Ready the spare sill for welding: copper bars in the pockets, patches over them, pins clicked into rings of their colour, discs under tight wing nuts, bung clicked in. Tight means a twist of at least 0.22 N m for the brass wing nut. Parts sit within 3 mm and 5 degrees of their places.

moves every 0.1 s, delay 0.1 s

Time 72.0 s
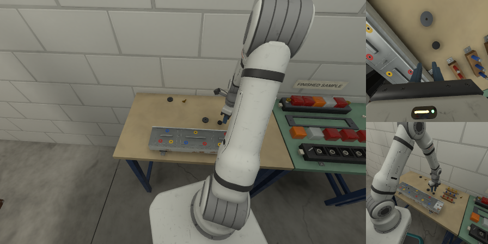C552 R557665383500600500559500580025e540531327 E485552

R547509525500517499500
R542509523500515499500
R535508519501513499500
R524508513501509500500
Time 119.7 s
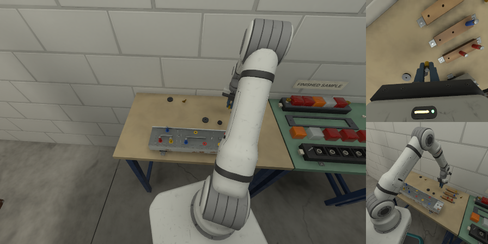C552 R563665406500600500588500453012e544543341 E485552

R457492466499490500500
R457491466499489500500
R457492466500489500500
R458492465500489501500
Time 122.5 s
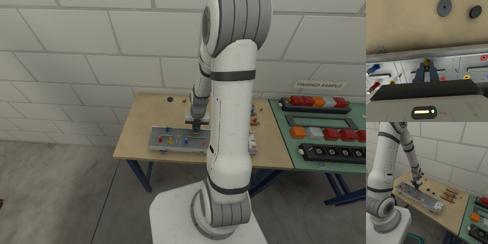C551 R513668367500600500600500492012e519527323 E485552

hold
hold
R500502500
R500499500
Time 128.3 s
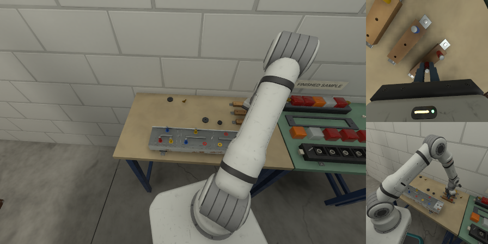C551 R592680395500600500572500430012e562551341 E485552

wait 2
R500491500
R498481499
R492475495500498500500
R485476489500495500500
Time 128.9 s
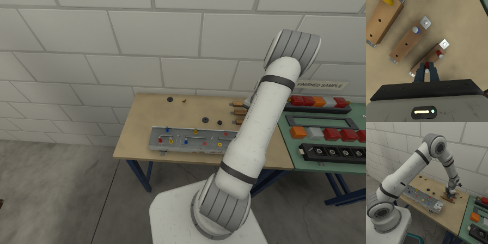C552 R592676394500600500572500430012e561549339 E485552

R473479482500492500500
R463482476499489500500
R457483472499487500500
R456483471500487501500
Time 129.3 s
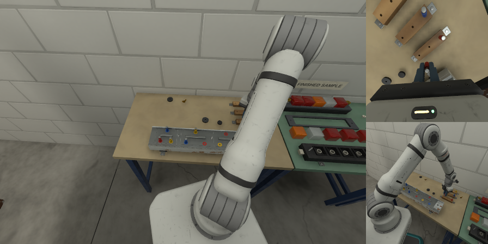C551 R582667388500600500579500438012e554539332 E485552

R456483471500487501500
R455484471500487500500
R454486471499487500500
R454488470499487501500
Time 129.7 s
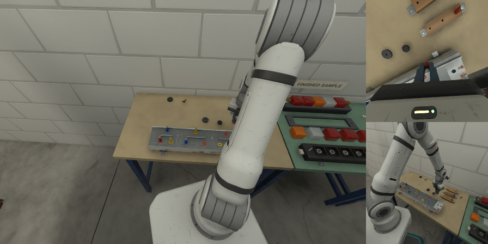C551 R566661377500600500588500452012e543528322 E485552

R455493470500487501500
R455498470500486501500
R454501470500486500500
R455502471499487500500
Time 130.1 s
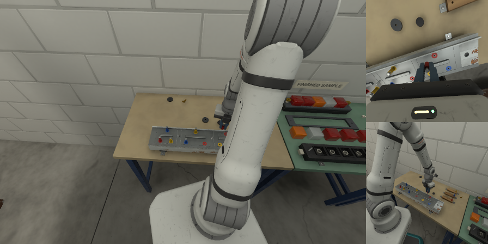C551 R547657365500600500595500470012e533522312 E485552

R460505474499487501500
R468508479500488501500
R478510486500493501500
R486509491
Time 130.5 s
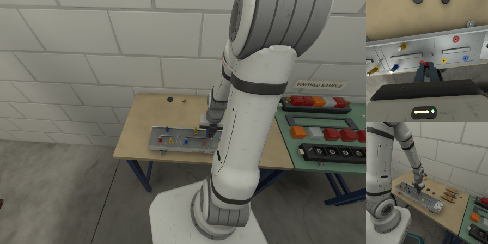C551 R528660353500600500600500491012e526519307 E485552

R494506496
R498502499500500500500
R500500500
hold
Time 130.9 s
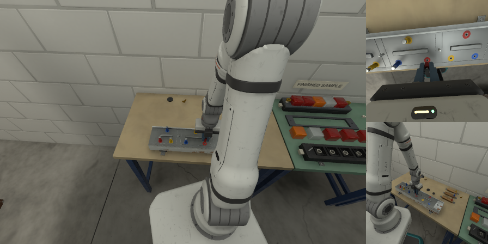C551 R524662350500600500600500493012e524520309 E485552

hold
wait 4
R501505500
R501510499
R500512499
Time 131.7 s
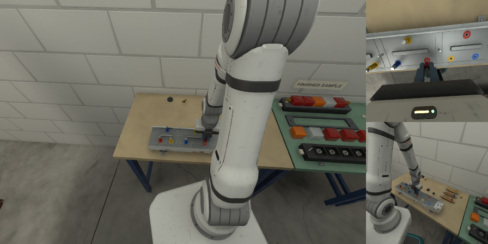C551 R524663351500600500600500493012e524520310 E485552

R500510500
R500509500
R500509500
R500510500
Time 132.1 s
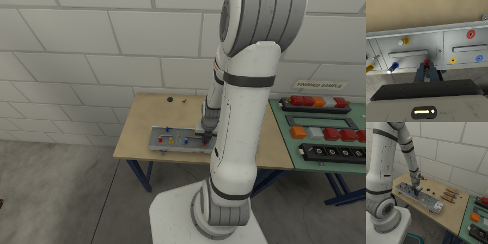C551 R524667350500600500600500493012e524522314 E485552

R500510500
R500510500
hold
R500502500
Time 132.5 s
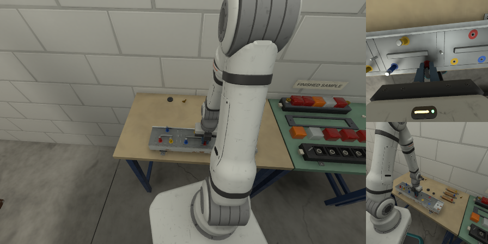C551 R524669350500600500600500493012e524523316 E485552

R500500500
R500499500
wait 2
R500499500500500500510
hold
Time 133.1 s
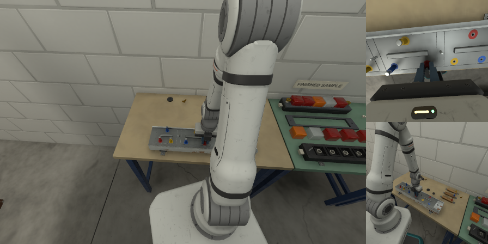C551 R524669350500600500600500493012e524523316 E485552

hold
hold
hold
hold
R500490500
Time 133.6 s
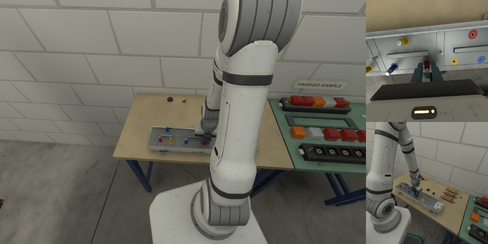C551 R524669350500600500600500493022e524523316 E485552

R501481501500500500504
R504476503500501500500
R509479508
R519487519500502500500
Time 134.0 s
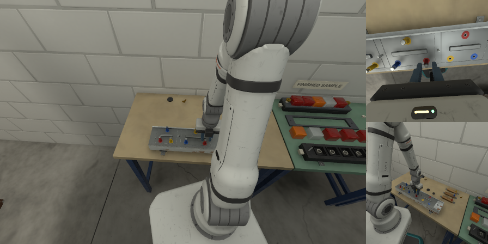C551 R525661351500600500600500492026e524520309 E485552

R528496529500503500500
R535502536500505500500
R538505538500505500500
R539506539500505500500
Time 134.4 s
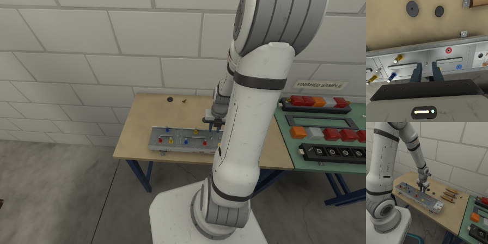C552 R537660363500600500599500487026e529522312 E485552

R540506539500505499500
R540505539500505499500
R539505539500504499500
R539505539500505500500
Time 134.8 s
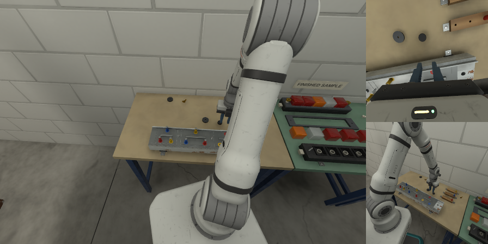C551 R554662379500600499598500480026e538528323 E485552

R539506540501505500500
R540506540501505500500
R539505539500505499500
R539505539500505499500
